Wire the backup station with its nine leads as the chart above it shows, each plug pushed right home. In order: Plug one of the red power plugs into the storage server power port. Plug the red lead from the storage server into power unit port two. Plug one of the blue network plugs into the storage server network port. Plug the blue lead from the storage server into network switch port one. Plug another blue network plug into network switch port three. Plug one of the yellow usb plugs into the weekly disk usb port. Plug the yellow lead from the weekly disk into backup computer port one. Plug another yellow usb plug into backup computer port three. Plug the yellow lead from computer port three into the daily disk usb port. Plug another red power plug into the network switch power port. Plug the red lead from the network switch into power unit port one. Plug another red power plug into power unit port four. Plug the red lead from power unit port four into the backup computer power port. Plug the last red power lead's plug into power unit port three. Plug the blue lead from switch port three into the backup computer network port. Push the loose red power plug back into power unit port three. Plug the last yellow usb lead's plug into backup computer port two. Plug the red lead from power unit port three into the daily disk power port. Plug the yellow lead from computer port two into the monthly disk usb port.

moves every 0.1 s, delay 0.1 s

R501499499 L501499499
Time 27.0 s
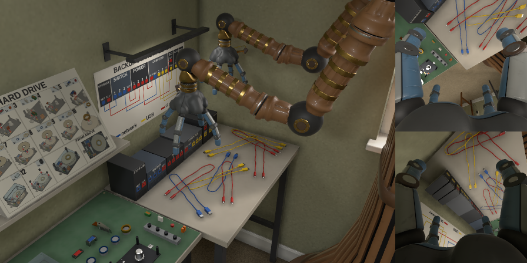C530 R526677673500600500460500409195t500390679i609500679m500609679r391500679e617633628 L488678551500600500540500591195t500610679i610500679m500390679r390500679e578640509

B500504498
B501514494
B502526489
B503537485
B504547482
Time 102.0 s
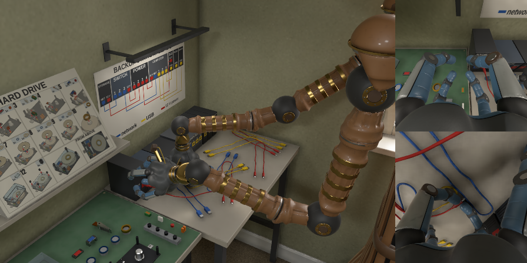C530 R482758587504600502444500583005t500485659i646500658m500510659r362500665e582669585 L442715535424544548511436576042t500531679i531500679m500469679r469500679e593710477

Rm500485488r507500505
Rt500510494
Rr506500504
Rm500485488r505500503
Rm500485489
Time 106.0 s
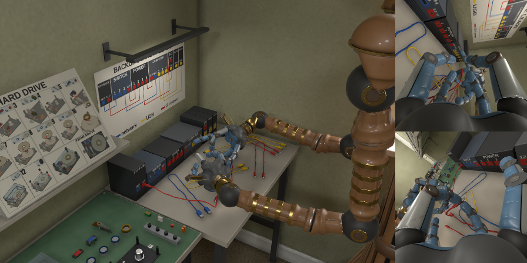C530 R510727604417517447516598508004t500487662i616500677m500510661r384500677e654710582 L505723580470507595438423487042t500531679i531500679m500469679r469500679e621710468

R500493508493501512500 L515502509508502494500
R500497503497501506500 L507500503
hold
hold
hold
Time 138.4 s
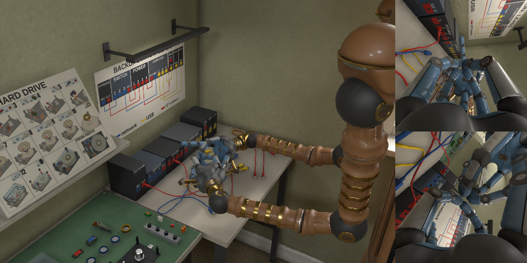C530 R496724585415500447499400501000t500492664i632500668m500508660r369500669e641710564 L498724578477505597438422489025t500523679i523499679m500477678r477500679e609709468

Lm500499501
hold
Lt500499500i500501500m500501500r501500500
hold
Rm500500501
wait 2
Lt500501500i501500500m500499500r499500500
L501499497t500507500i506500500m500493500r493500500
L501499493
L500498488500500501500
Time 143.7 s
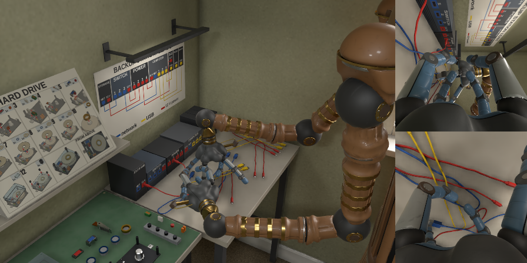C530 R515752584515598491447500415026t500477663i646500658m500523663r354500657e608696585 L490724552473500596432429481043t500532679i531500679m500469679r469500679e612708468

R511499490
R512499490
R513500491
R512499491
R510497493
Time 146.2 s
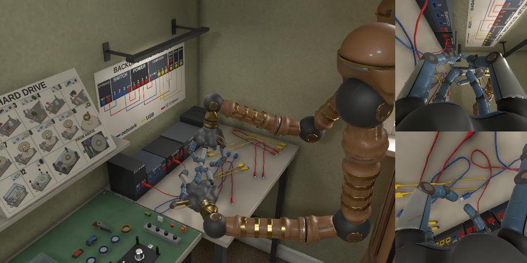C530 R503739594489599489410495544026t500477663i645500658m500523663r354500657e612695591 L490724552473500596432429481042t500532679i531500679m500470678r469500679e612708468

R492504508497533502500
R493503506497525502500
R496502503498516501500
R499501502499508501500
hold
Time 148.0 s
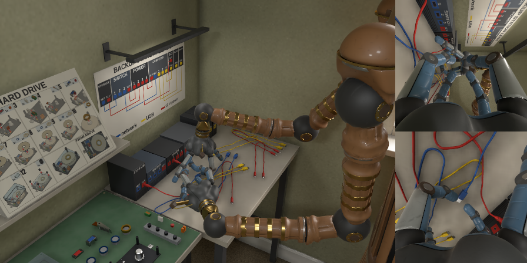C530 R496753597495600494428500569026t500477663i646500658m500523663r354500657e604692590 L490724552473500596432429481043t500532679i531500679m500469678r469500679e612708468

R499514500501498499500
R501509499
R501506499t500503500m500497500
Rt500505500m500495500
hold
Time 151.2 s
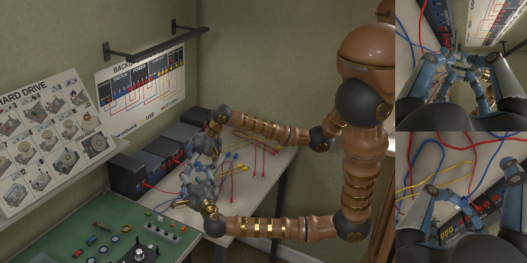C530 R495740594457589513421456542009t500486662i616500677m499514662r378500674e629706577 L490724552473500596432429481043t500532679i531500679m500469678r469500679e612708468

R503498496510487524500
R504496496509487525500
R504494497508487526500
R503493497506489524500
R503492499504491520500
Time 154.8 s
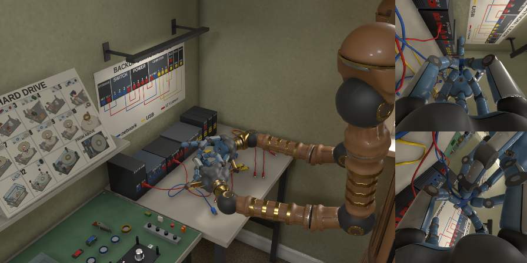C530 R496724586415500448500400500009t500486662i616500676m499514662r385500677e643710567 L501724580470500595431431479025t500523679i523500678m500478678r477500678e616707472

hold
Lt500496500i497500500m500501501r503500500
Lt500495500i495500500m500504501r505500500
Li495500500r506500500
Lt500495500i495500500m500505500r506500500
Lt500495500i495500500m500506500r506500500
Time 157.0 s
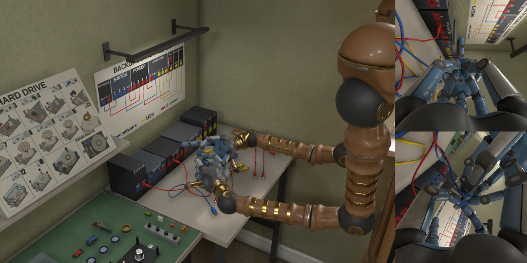C530 R496724586415500448500400500009t500486662i616500676m498514662r385500677e643710567 L501724580470500595431431478001t500510677i511500677m500489678r487499679e617707473

Rt500510492m502483487 Lt500490494i483500490m500518489r520501488
Rt500504497m501494496 Lt500489494i482500489m500519488r521501487
Rt500499500m500501500 Lt500488493i481500488m500520487r522501486
Rt500499500 Lt500487492i480500487m500521486r523500485
Rt500498500m500502500 Li479500486m500522485r525500483
Rt500498500m501502500 Lt500486491i478500485m500523484r526500483
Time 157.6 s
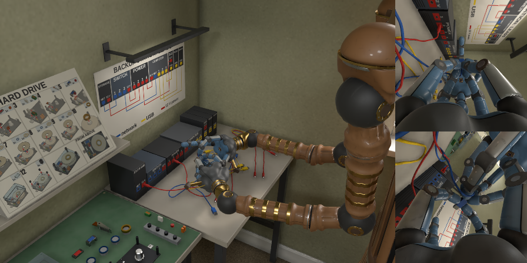C530 R496724586415500448500400500012t500484662i616500676m497516662r385500677e643710567 L501724580470500595431431478001t500510677i511500677m500489678r488500679e617707472

Rt500494500i507500497m501506500r493500497 Lt500490494i483500490m500517489r520500488
Rt500492500i518500490m502508500r483500491 Li484500490r519500488
Ri520500489r477500486
Rt500497501i516500490m501503501r480500486
Ri511500492m501501501r485500489
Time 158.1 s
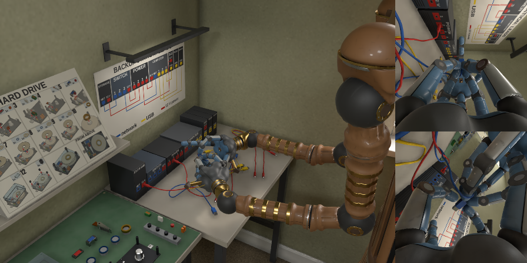C530 R496724586415500448500400500028t500476662i630500669m499524662r367500668e643710566 L501724580470500595431431478001t500510677i511500677m500489678r488500679e617707472

Ri513500490r491500493 Lt500489493i481500488m500519488r522500486
Ri514500489r495500496 Lt500487492i479500486m500522486r524500484
R505500501i514500489 Lt500485491i476500484m500524484r526500482
R511499504i516500488r499500499
R518497508500499498500i517500487 L496499497498499503500
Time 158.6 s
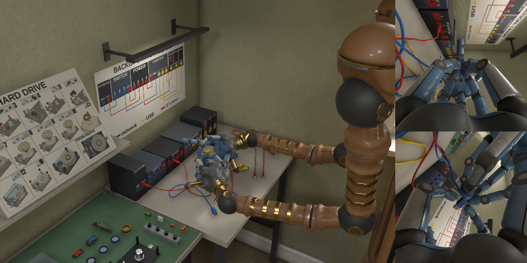C530 R497724587414500448500400500029t500476663i636500665m500524663r355500658e644710566 L501724580470500595431431478001t500510677i511500677m500489678r488500679e617706473

R523494512499500495500i515501487r499500499 L491500493494498507500
R525488516496503490500i516502484 L484501487489497512500
R524483517493506484500i503501497 L478502481484495516500t500487492i479500487m500521486r523500485
R518480515489509480500i496500504 L474503478482493519500t500489493i482500489m500518488r521500487
R511480512485510478500 L472503478481493520500t500488492i480500487m500521486r523500485
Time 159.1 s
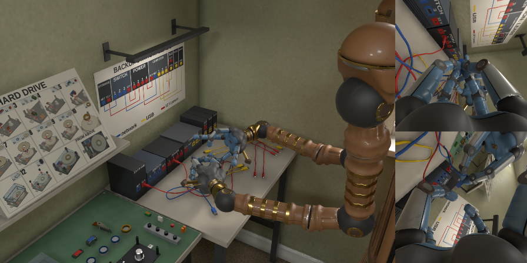C530 R509719595412513454481402509029t500476663i652500651m500524663r354500658e650711558 L492726574462512592449415490001t500510677i511500678m500489678r488500679e615707470

R508481510481512478500 L472503477480493521500t500486491i477501485m500523484r526500483
R506483508477513479500 L473504477480493521500t500485490i476501484m500525483r527500482
R505485506475514480500i502500498 L473504478480492520500
R505485506475515481500 L473504478480492520500e498500502
R505485506475516482500 L474504479481493521500
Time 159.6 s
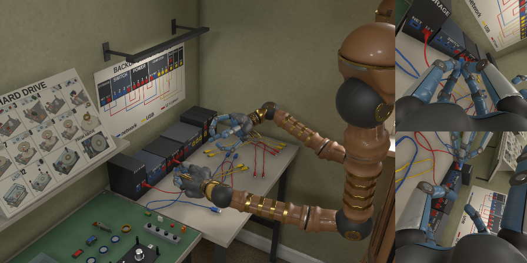C530 R513710601412533466453430554029t500476663i645500659m500524663r354500657e650711557 L476729561443526578486403522001t500510677i511500678m500489678r488500679e613708469

R505486506475518483500 L473508480481493521500
R505487505475520484500 L472512482481492520500
R505489505475521484500 L473516486482493519500
R505490506474523485500 L474520490483493517500
R505491506474524486500 L476522494486494515500
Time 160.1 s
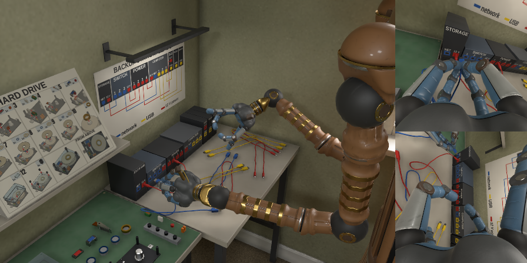C530 R516704605415548479467483593029t500476663i645500659m500524663r354500657e649711559 L459735551424525560517418555001t500510677i511500678m500489678r488500679e606709466

R505493506475526488500 L481520497490496511500
R505495506475527489500 L486517499493497507500
R506496506475528490500 L492511500
R506496507476529491500 L496506500499499501500
R505498506478527493500 L500503500
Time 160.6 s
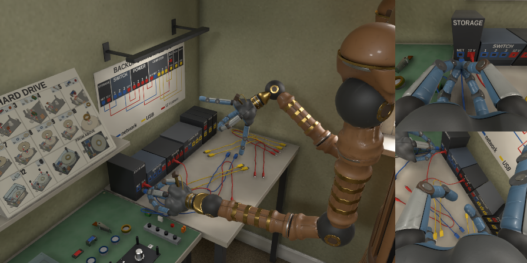C530 R519702610420560495520533592029t500476663i645500659m500524663r354500657e648711560 L450744551417521552525430567001t500510677i511500678m500489678r488500679e598710465

R504498504482524494500
R503499502487518496500
R502499502492511498500
R502499501496505499500
hold
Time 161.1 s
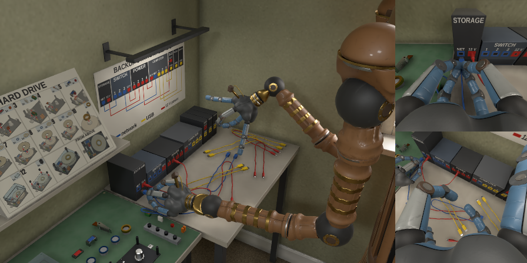C530 R520702613426567505552553567029t500476663i645500659m500524663r354500657e647711561 L450745551417521552525431568001t500510677i511500678m500489678r488500679e598710465

hold
L498497500500501501500
L496495500499501502500
L496495500499500502500
L496496500499500502500
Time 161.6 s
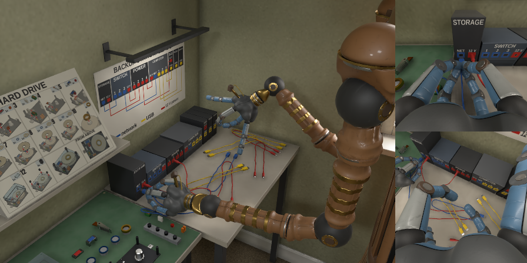C530 R520702613426567505552553567029t500476663i645500659m500524663r354500657e647711561 L448743551417520552526432568001t500510677i511500678m500489678r488500679e596710465

hold
hold
hold
hold
hold
L501499500
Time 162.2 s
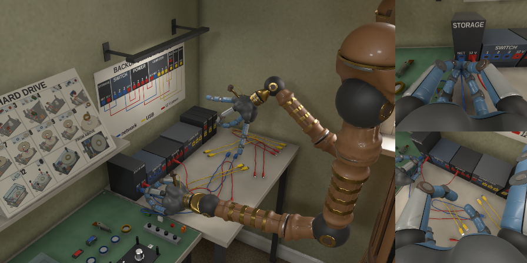C530 R520702613426567505552553567029t500476663i645500659m500524663r354500657e647711561 L447743552417519552527433569001t500510677i511500678m500489678r488500679e596710465

L500499501
L498499501501500500500
L497499501
L497499502
L497500502
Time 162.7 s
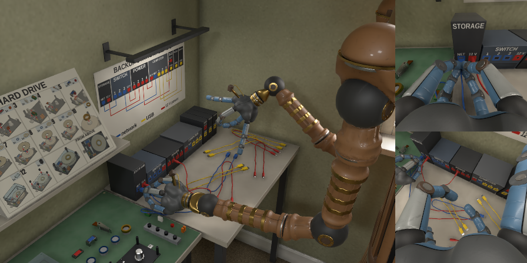C530 R520702612426567505552553567029t500476663i645500659m500524663r354500657e647711561 L446743553417519552527432568001t500510677i511499678m500489678r488500679e594710465

L497500502
L497500502
L497500503
L495500503
L495500504
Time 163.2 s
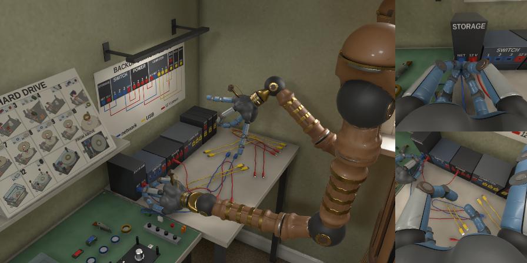C530 R521701612426567505552553567029t500476663i645500659m500524663r354500657e647710561 L444743553417519552527432568001t500510677i510499678m500489678r488499679e592710466

L495499504
L501499500
hold
hold
hold
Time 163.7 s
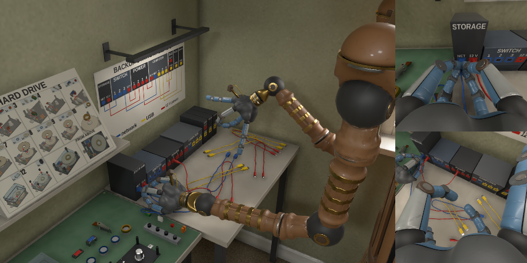C530 R520702613426567505552553567029t500476663i645500659m500524663r354500657e646710561 L444743554417519552527432568001t500509677i511499677m500489678r488499679e592710466

hold
hold
hold
hold
L501499499500500500500
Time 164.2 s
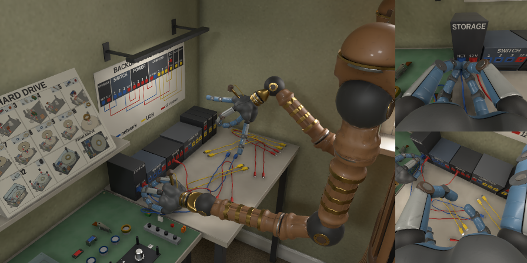C530 R520702612426567505552553567029t500476663i645500659m500524663r354500657e646711561 L444743554417519552527432568001t500509677i511499677m500489678r488499679e591710466

hold
hold
hold
L501499499
hold
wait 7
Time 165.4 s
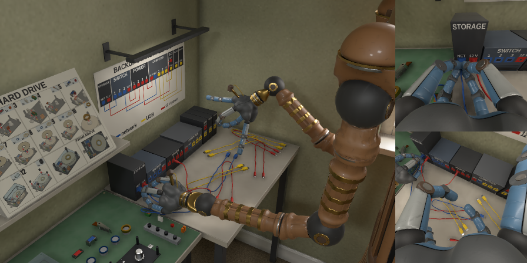C530 R520702613426567505552553567029t500476663i645500659m500524663r354500657e647711561 L444743554417519552527432568001t500510677i511499677m500489678r488499679e592710466

Lt500487492i478501485m500523484r525501483
Lt500494495i487501491m500514490r516501489
Lt500504500i501501499m500500498r501501497
Lt500508502i507501501m500493501r494501500
Lt500509503i508500502m501492502
Li506500502m501494502r494500501
Lt500502501r497500501
Lr499500500
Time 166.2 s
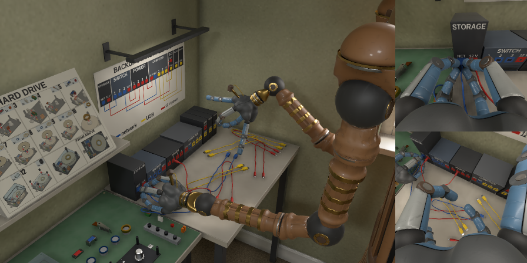C530 R520702613426567505552553567029t500476663i645500659m500524663r354500657e647711561 L444743554417519552527432568018t500519679i518500679m500482679r481500679e592710466

L502499498
L504498498r501500500
L507495497
L510491495
L512488493t500501500i501500500m500499500r499500500
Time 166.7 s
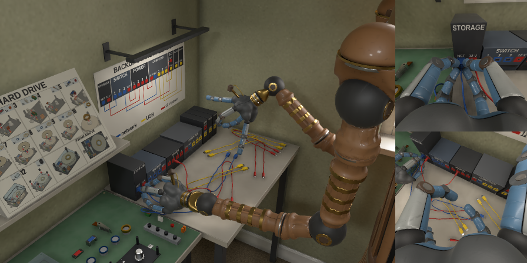C530 R520702613426567505552553567029t500476663i645500659m500524663r354500657e647711561 L446741553417519552527432568017t500519679i518500679m500482679r482500679e595710466

L515482490t500506500i507500500m500493500r493500500
L518475486499500499500t500512500i512500500m500488500r488500500
L518465484498500497500t500511500i512500500m500488500r488500500
L514457482497500495500
L504454477496500491500
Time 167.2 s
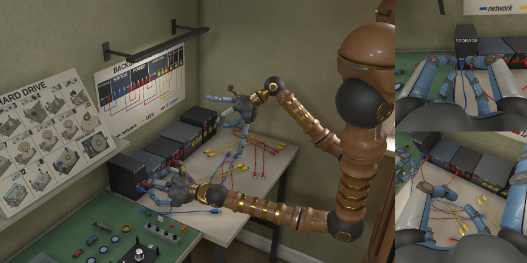C530 R521702613426567505552553567029t500476663i645500659m500524663r354500657e647711561 L455726545418524552524433570040t500530679i530500679m500470679r470500679e610708471

L495454473494500488500m500499500
L488463470493499487500e472504500
L484475470493499488500e458507484
L485487475494500491500e458507474
L489496481496500494500e468504475
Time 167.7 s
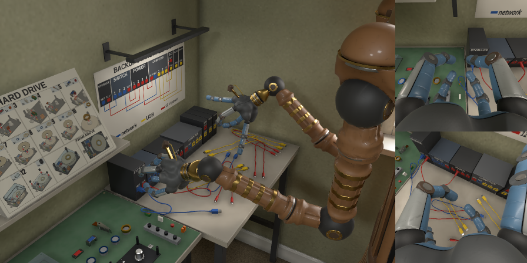C530 R520702613426567505552553567029t500476663i645500659m500524663r354500657e647711561 L450710531425547547510438578042t500531679i531500679m500469679r469500679e596710468

L494499490499500496500e481502484
L499499497500500499500e491501493
Le497500497
L501499500
Rt500501500i501500498m500498500
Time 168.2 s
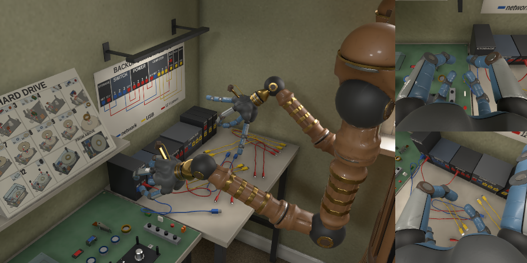C530 R520702613426567505552553567029t500476663i645500659m500524663r354500657e647710561 L448710529427550546508439579042t500531679i531500679m500469679r469500679e592710464

R500499493501498498500t500502499i501500499m500497499r501500501 L497502500
R500499484503496496500t500501500i502500498m500499500r500501500 L492505501501500501500
R499499471506492493500i505500496 L488508502502500502500
R498499458508488489500 L486509503502500503500
R498503448509486486500i503500497 L487508503502500503500
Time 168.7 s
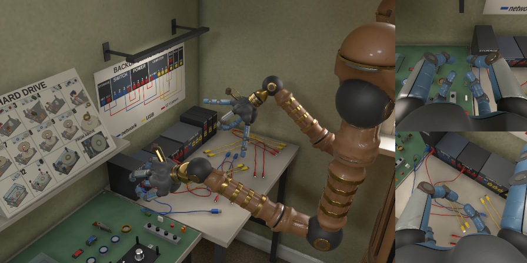C530 R520702600433574502548541577026t500477663i645500658m500523663r354501658e644710563 L442713530425547547509438578042t500531679i531500679m500469679r469500679e588711460

R498509441509483485500r500499500 L489506502502500503500
R497517441508482485500 L494503501
R497526444507482485500
R498534447506482486500
R499539450505483487500
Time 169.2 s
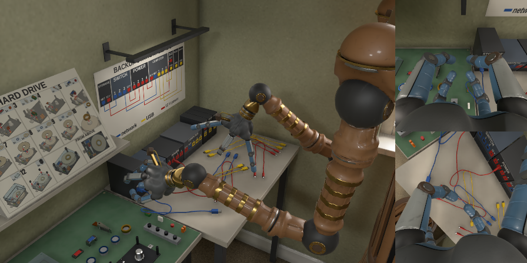C530 R519715569456590497527517595026t500477663i646500657m500523663r354500658e636709565 L439715531424545548511437577042t500531679i531500679m500469679r469500679e585711458

R499541451503483488500
R498542451502483489500
R498538456502484490500
R499532462501486492500 L501499500
R500523472500490494500e488497506
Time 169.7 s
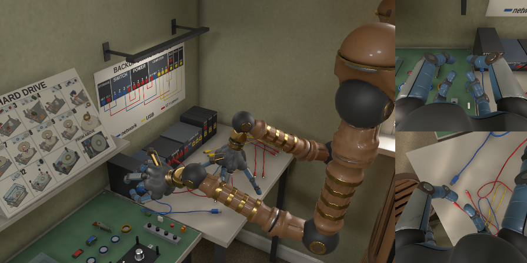C530 R518737543478597492499508600026t500477663i646500657m500523663r354500658e629707565 L439715530424545548511437577042t500531679i531500679m500469679r469500679e585711458

R500515483499494496500
R501507492499497499500
R501501497499499500500
hold
R501499501
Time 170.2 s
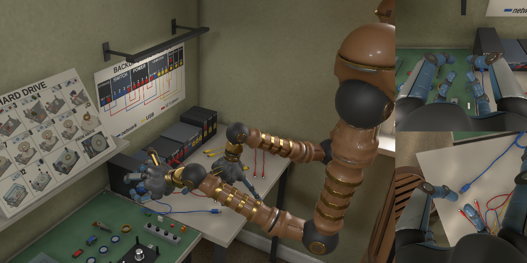C530 R518741538483598491494508599026t500477663i646500657m500523663r354500658e626707566 L439715530424545548511437577042t500531679i531500679m500469679r469500679e585711458

hold
hold
hold
R502499501 L502498501
hold
hold
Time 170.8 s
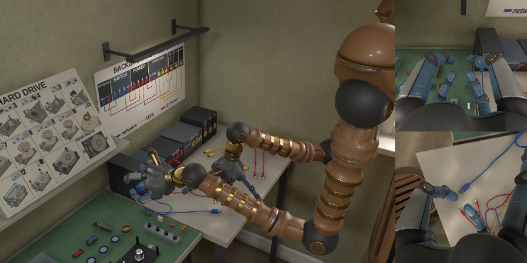C530 R518741538482598490494509599026t500477663i646500657m500523663r354500658e627707566 L439715531424545548511437577042t500531679i531500679m500469679r469500679e585711458

hold
R499503500501500499500
R496508500502501498500
R493514499503502496500
R492519499504503495500
R491522499504503495500
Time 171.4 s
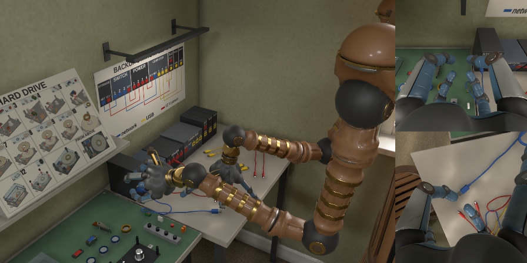C530 R516746538487599495496505600026t500477663i646500657m500523663r354500658e621705568 L439715531424545548511437577042t500531679i531500679m500469679r469500679e585711458

R492523499504502496500
R496520500502501498500
R499515500501501499500
R501510500
R501506500t500503500m500497500
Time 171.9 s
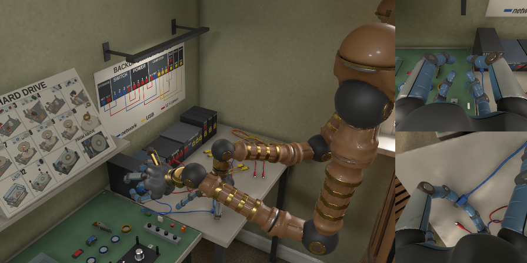C530 R513757538494600500500500600025t500478662i646500657m500522662r354500658e616703568 L439715531424545548511437577042t500531679i531500679m500469679r469500679e585711458

Rt500508501m500493501
Rt500501500i499500501m500497499 L501500501
Rt500506496i494500505m500489493r506500505
Rt500510492i493500506m500482487r507500506
Rt500512493i492500506m500481487
